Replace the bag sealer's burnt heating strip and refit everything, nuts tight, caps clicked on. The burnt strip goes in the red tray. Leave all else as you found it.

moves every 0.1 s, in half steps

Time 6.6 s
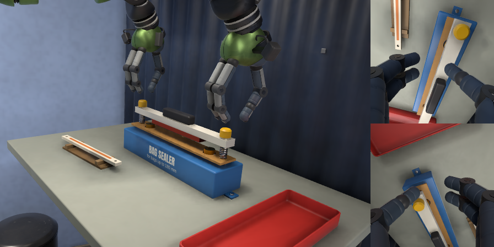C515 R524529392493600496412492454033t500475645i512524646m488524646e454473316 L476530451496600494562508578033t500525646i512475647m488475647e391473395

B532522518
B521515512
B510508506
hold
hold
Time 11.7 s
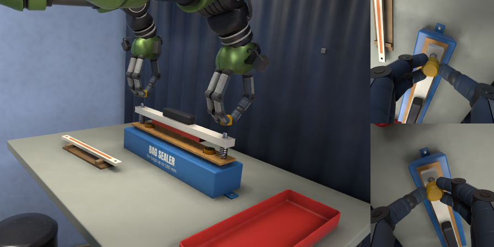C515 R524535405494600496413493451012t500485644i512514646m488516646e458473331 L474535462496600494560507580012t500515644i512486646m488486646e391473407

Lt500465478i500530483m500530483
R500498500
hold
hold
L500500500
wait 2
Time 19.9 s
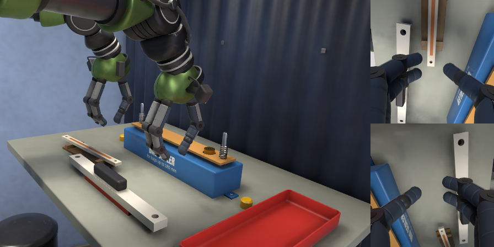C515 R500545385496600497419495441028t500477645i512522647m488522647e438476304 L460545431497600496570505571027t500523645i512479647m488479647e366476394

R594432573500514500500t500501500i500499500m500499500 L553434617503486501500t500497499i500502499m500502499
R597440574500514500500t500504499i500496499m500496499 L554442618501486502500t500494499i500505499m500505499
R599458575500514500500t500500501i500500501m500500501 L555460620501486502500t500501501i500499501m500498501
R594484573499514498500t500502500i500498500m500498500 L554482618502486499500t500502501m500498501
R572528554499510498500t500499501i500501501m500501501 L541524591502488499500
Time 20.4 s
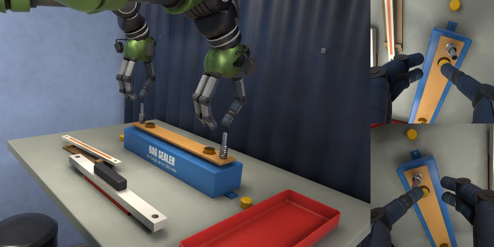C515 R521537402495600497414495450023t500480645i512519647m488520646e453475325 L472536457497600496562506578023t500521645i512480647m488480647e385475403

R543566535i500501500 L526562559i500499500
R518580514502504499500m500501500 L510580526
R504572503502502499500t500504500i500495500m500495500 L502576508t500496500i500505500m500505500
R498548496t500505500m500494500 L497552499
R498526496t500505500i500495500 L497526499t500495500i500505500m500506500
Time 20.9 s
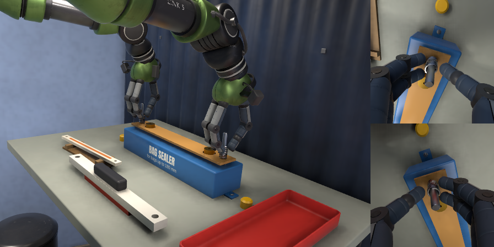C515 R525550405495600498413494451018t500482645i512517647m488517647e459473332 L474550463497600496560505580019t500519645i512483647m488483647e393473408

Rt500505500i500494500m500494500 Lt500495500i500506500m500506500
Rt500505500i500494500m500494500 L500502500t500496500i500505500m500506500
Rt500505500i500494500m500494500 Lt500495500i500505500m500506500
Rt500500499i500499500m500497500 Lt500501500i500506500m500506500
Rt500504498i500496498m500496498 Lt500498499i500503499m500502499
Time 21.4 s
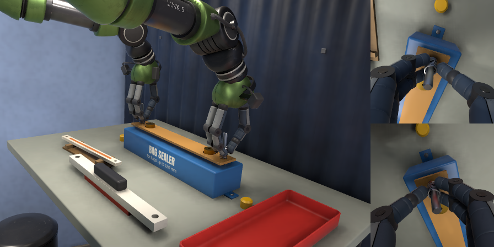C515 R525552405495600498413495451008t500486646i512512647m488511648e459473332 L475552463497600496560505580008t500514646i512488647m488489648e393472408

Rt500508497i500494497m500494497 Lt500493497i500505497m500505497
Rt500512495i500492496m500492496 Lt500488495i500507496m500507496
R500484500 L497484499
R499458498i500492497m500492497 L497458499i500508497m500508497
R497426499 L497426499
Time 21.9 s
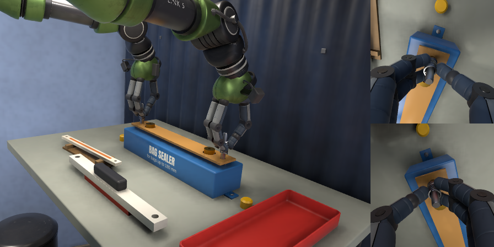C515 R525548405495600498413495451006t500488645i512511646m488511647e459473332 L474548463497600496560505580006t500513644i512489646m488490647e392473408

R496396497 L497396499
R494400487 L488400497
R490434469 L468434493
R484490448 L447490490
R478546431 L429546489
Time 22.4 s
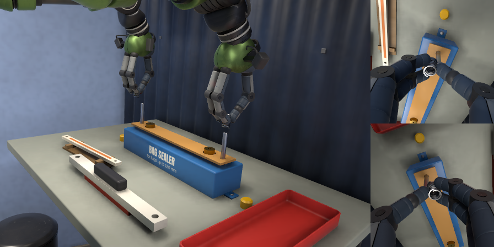C515 R524534401496600498413495451006t500488644i512511647m488511647e455475326 L470534462497600496560505580006t500513644i512489646m488490647e387474405

R476588425 L422588488
R477614429 L426614489
R482624442 L440624491
R487628458 L457628494
R492614473t500509497m500491496 L474614497
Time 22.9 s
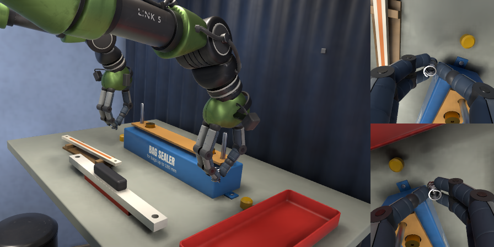C515 R519557387495600498413495451006t500488644i512511647m488511647e450476319 L456557460497600496560505580006t500513644i512489646m488490647e379476401

R496588486 L488588497
R497556495t500504498i500495498m500495498 L495556498t500496498i500504498m500504498
R497530499t500500499i500501500m500500501 L496530497t500501500i500501500m500501500
R496512497t500499499i500502500m500502500 Lt500501500i500498500m500498500
Rt500498500i500503500m500503500 Lt500502500i500497500m500497500
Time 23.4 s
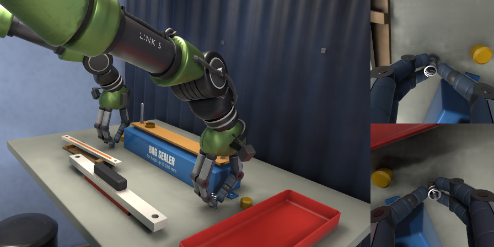C515 R519570385495600498413495451008t500486644i512512647m488512647e452475322 L454570460497600496560505580009t500514645i512489647m488489647e382475403

Rt500497500i500504500m500504500 Lt500503500i500496500m500496500
Rt500495501i500506500m500507500 Lt500505500i500494500m500493500
L500500500
Ri500503500m500503500 Lt500502501
hold
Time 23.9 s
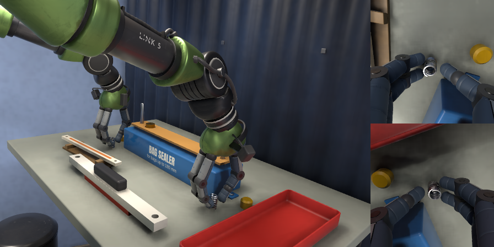C515 R519570385495600498413495451020t500481645i512518647m488518647e452475322 L454570460497600496560505580021t500519645i512482647m488482647e382475403

R499486498t500492500i500508500m500507500 L497484499t500508501i500491500m500491500
R499462498t500484500i500516500m500516500 L497460499t500517500i500483500m500483500
R499428503t500480500i500519500m500519500 L501428497t500519500i500481500m500481500
R498398505 L505398496
R496378515500496500500 L514380493500504500500
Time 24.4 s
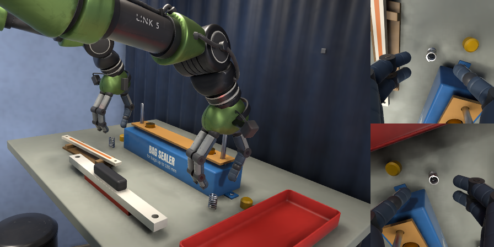C515 R519557386496600498413495451058t500461645i512537647m488537647e450476319 L455557460497600497560504580058t500538646i512463647m488463647e378476401

R495370527500494500500 L527372492500506500500t500503500
R493380550500490500500 L547382487500510500500
R491400575500484500500i500501500 L573400481500516500500
R489442598500480500500 L594442473500520500500
R488494610500478500500 L605494470500522500500
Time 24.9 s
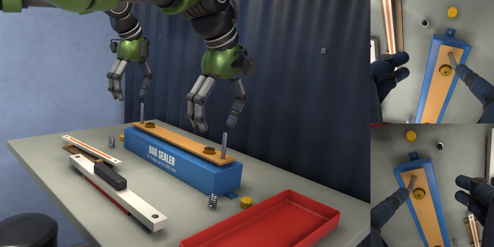C515 R517536401496600498418496443061t500460645i512539647m488538647e451476322 L469537456497600497568504573062t500540646i512462647m488461647e382475402

R486546602500478500500 L597546472500520500500
R489586580500482500500 L577586477500516500500
R491600551502488499500 L550598483499512498500
R493592523 L522590490
R494566507t500508500i500492500m500491500 L505566496t500492500i500508500m500508500
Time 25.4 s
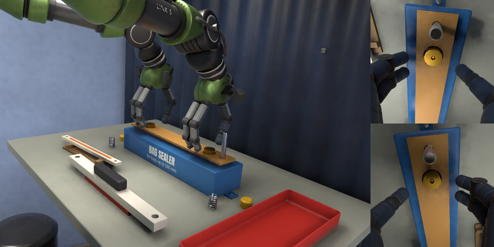C515 R516554415497600497425496434061t500460645i512538647m488538647e458472335 L483554453496600497575505566061t500540646i512462647m488462647e396472407

R497536499t500502500i500499500m500498500 L498538496t500498500i500501500m500501500
R499514498t500506499i500495499m500495499 Lt500494499i500505499m500505499
R499504498t500505500i500495500m500494499 L497504499t500495500i500505500m500505500
Lt500495500i500505500m500505500
Rt500504500i500496500m500495500 Lt500495500i500504500m500505500
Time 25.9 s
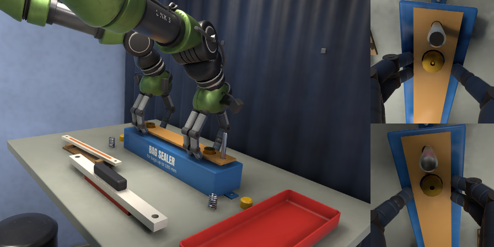C515 R516557415497600498425496434047t500467645i512532647m488531647e459472336 L483557452497600497575504566047t500533646i512468647m488469647e397471407

Rt500502500i500499500m500499500 Lt500497500i500501500m500502500
Rt500507499i500495499m500495499 Lt500492498i500505499m500505499
R499484498t500512497i500491498m500491498 L497486499t500487497i500509498m500509498
R499458498t500513497i500490498m500489498 L497460499t500486497i500510498m500510498
R499420498t500513497i500489498m500488498 L500420500i500511498m500511498
R496386497 L497386499t500487497
R485378483 L485378483
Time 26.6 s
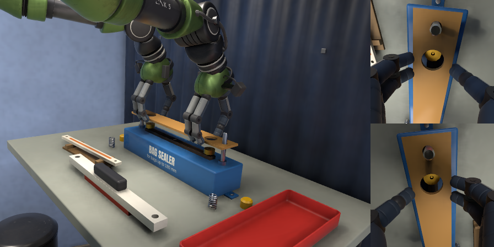C515 R516546415497600498425496434045t500469645i512531646m488531647e457473333 L483546453497600497575504566045t500531645i512469646m488469647e394473406

R464396457 L463396455
R441436426 L441434426
R423476403 L423476403
R415512390 L413512391
R412536389 L412536389
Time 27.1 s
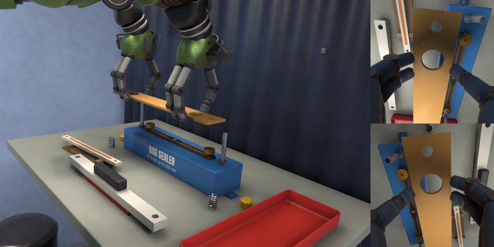C515 R504534399497600498425497434045t500469645i512531646m488531647e445476316 L471534437497600498575504566045t500531645i512469646m488469647e377476397

R416556393 L415554394
R422570400 L420570401
R429586410 L429586410
R438598421 L436600422
R452596441 L453596443
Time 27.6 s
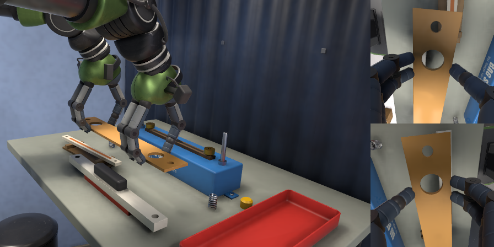C515 R487549378497600498425496434045t500469645i512531646m488531647e433474295 L454549416497600498575504566045t500531645i512469646m488469647e359476393

R472580464 L470580465
R488556484t500506499i500495499m500494499 L487556486t500494499i500506499m500506499
R496532495t500501500i500499500m500500501 L496532495t500501500i500501500m500501500
R500514500t500499500i500502500m500502500 Lt500501500i500498500m500498500
Rt500498500i500503500m500503500 Lt500502500i500497500m500497500
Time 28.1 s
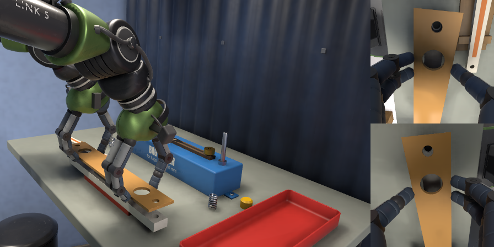C515 R484561374497600498425496434047t500468645i512532647m488532647e433474293 L451561412497600497575504566047t500533645i512469647m488469647e358476394

Rt500496500i500504500m500504500 L497500499t500503500i500496500m500496500
Rt500495500i500504500m500504500 Lt500505500i500496500m500496500
Lt500504500
hold
R498488501 L500490500
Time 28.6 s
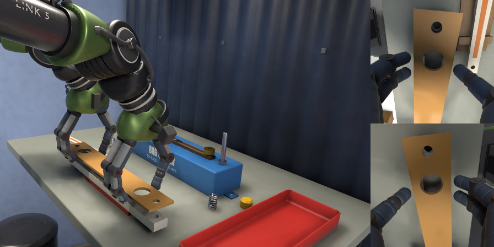C515 R484562374497600498425496434057t500463645i512537647m488537647e433474294 L451562411497600497575504566057t500538645i512464646m488464647e358476394

R501470502500502500500 L500472500
R511450515500512500500 L507452510
R533434537500530500500 L521436530
R555428560500550500500t500508500i500492500m500491499 L536432552500502500500t500492500i500508500m500508500
R570430578498564501500t500512500i500488500m500488499 L551440571t500488500i500512500m500512500
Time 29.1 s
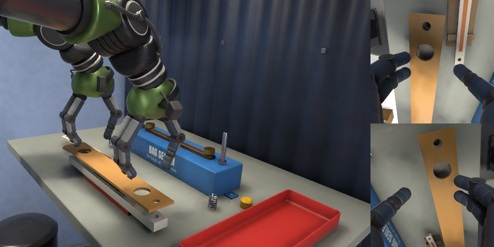C515 R489551379497600498416496446055t500464645i512536647m488536647e435475298 L454552416497600497575504566055t500536645i512465647m488465647e359476393

R579438589498572501500t500512500i500488500m500488500 L559452583501504502500t500488500i500512500m500512500
R584444593498576501500t500506499i500495499m500495499 L562462590501504502500t500494499i500505499m500505499
R585450595500578500500t500502500i500497500m500498500 L563470592500506500500t500498500i500502500m500503500
R584456593500578500500t500506499i500495499m500495499 L563478592t500494499i500505499m500505499
R579472589500574500500t500516495i500487497m500488497 L563488592500504500500t500484495i500513497m500513497
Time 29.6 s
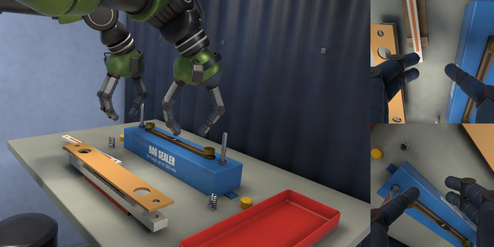C515 R505541397495600500400495494033t500475645i512525646m488525646e450475324 L466544433496600497577505563034t500526645i512475646m488475646e375476397

R573492580500568500500t500504499i500497499m500497499 L563500592500504500500t500496499i500503499m500503499
R558524561500554500500t500495502i500503501m500503501 L561518586502504499500t500505502i500497501m500497501
R535560537499532498500 L554540576502504499500t500509503
R513582514499514498500 L540552556
R501582502 L522554532
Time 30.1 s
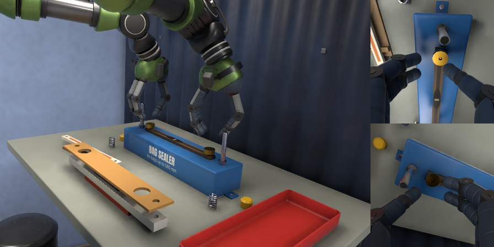C515 R518545412495600501406495535029t500477645i512523646m488523646e462469345 L479548452496600497579505561029t500523645i512477646m488478646e393473406

R496560497t500505500i500496500m500496500 L507542510t500496500i500504500m500505500
R496534497 L500526500m500505500
R499514498t500506500i500495500m500496500 Lt500495500i500504500m500505500
Rt500505500i500495500m500496500 Lt500496500i500504500m500505500
Rt500504500i500495500m500496500 Lt500496500i500504500m500504500
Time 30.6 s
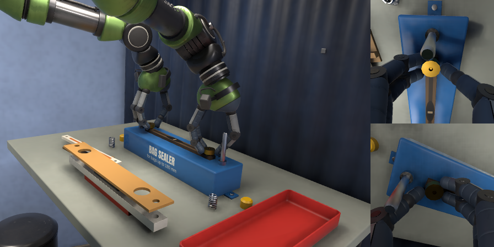C515 R518555412496600502407495535019t500482646i512518646m488519646e464467348 L481555455496600497579505561020t500519645i512481646m488483647e396472408

Ri500496500m500496500 L497500499t500501500i500504500
Rt500505498i500497499m500497499 Lt500496498i500503499m500504498
Rt500514493i500489495m500490496 Lt500486494i500510496m500511495
R499500498500482500500t500523488i500482492m500483493 L498500501500482500500t500476488i500516493m500518492
R498498501500448500500t500524487i500480491m500481492 L498498501500448500500t500472486i500519492m500521491
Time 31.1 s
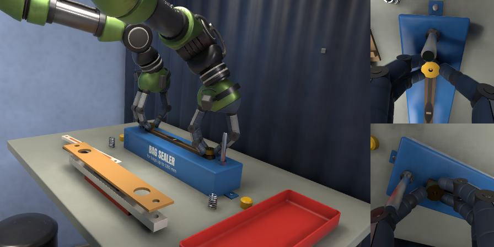C515 R518556412495600501405495530013t500486644i512516646m488516646e463467347 L481556455496600497576505565014t500516644i512484646m488485646e396472408

R498496501500414500500t500525486i500479490m500480491 L497498499501414502500t500474487i500519492m500521491
R496496502500390500500m500480491 L496496500501390502500
R496496502502380499500i500479491 L496496500502380499500
R496496500502382499500 L496496500502380499500
R496496500502390499500t500520490i500483493m500484494 L496496500502390499500t500480491i500515494m500517493
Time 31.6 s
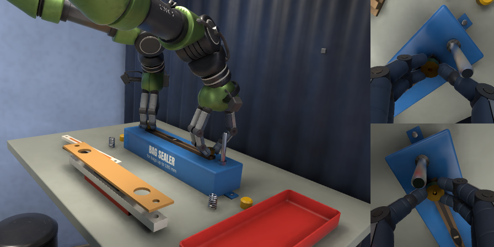C515 R518556413495600497413494451012t500486644i512515646m488516645e460471338 L481556455500600494505506600013t500515643i512485645m488486646e403469409

R497496499502422499500t500508497i500494498m500494498 L496496500503422501500t500492497i500506498m500507498
R497496499502458499500t500499500i500501500m500501500 Lt500501500i500499500m500499500
R497496499502488499500t500498500i500502500m500502500 L497498499501512502500t500502500i500498500m500498500
R499498498502506499500t500501500i500500499m500500499 L499498498500554500500t500500499i500501500m500501500
R499498498500518500500t500500499i500501500m500501500 L501498497500586500500t500501500i500500499m500500499
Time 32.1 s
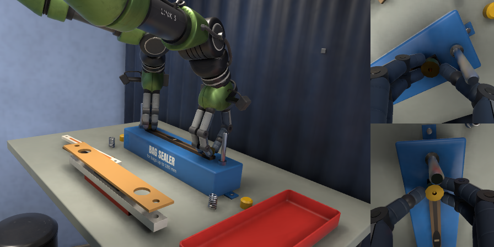C515 R518555413497600497426495433017t500483645i512517646m488518646e459472335 L481555455499600495499505600017t500517644i512483646m488483646e407467410

R498498496500522500500t500498500i500503500m500503500 L501498497499604498500t500503500i500498499m500498499
R503494488499524503500t500488500i500511500m500511500 L508496489497608499500t500511501i500491500m500489500
R506492475497522504500t500486501i500510501m500512501 L515492480497602499500t500513501i500490501m500487500
R495492462497516504500t500490501m500507501 L508492465498572501500t500511501m500491500
R479496457t500497501 L492494455500538500500t500503501m500497501
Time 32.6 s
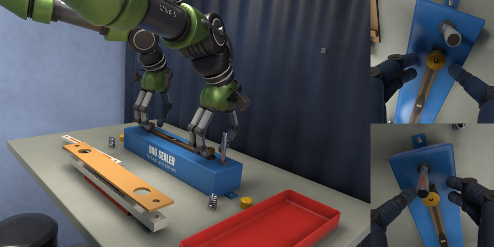C515 R518554408494600496417493445040t500470645i512527647m488529647e459472334 L482555451495600495563507578041t500531645i512474646m488472646e399471407

R469498477500504500500 L477498469500514500500
R468498506m500499500 L465498497i500499500
R463498529 L455498517
R457500540 L447500527t500497500
R479500545t500506499 L465502539t500493499
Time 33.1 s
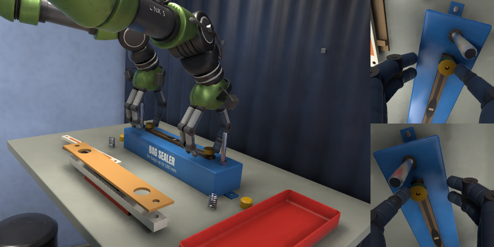C515 R513554411495600497416494446048t500463647i512528647m488528647e456473332 L477554452496600496566506575049t500538647i512473646m488472647e392473405

R510500540t500511498 L497504546t500488498
R541496507t500510498 L536500520t500488498
R551498467t500504499 L557498484t500496499
R523500441t500499500 L537498447t500501500
R485500436 L503498432t500503501
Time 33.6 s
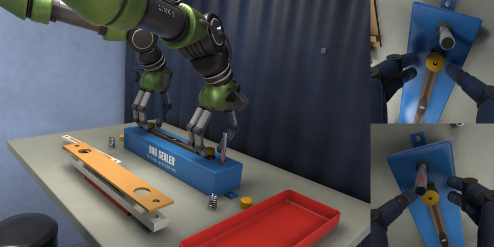C515 R518555410494600496416493446037t500473645i512528647m488528647e459472334 L482555453495600495565507575037t500526645i512473646m488472647e398471408

R467498467 L476496458
R466496507 L462498500
R467496538 L458498529
R464500550 L453502540
R482498560t500502500 L464504550t500496499
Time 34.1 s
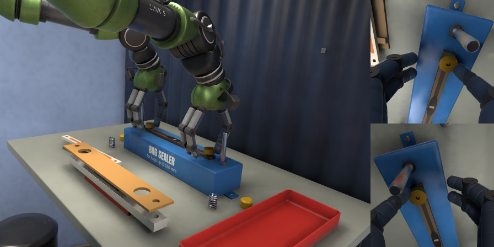C515 R513554410495600497416494447048t500463646i512528647m488528647e456473332 L478554451496600496566506575048t500538647i512473646m488472647e393473405

R505500553t500509500 L489504552t500490498
R534496511t500509499 L527500520t500490498
R549496464t500503500 L555496481t500496499
R524500433 L540498444t500500501
R490500432t500499500 L506498433t500502501
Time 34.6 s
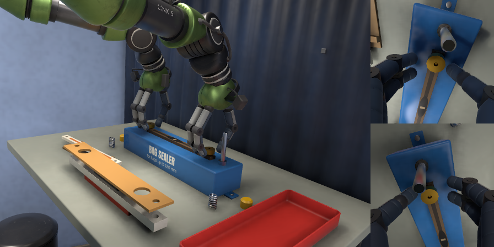C515 R518555408494600496416493446039t500472646i512528647m488528647e458472334 L482555451495600495565507576039t500528645i512473646m488472647e398471408

R469500468 L479498459
R467496509 L465498501
R465496539 L458498529
R464498550 L451500541
R481500558 L464504550t500495499
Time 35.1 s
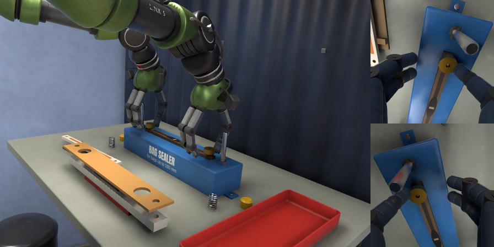C515 R514554409495600496416494447048t500463646i512528647m488528647e456473332 L478554450496600495566506575048t500537647i512473646m488472647e392473405

R507500548t500510499 L490504549t500490498
R535496508t500510499 L529500519t500490498
R549496464t500503500 L557496480t500497499
R525500435t500499500 L541496446t500500501
R489500434t500498500 L506496433t500502501
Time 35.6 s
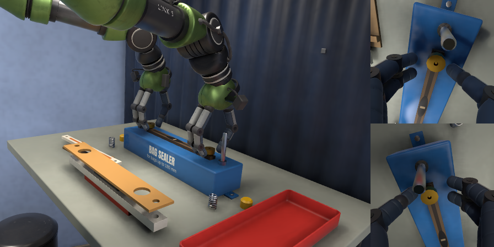C515 R518554408494600496416493446039t500472646i512528647m488528647e458472334 L482554451495600495565507576039t500528645i512473646m488472647e398471408

R468500469 L477498460
R467496509 L464498499
R467496538 L458498529
R464498550 L451502541
R481500558 L464504550t500495499
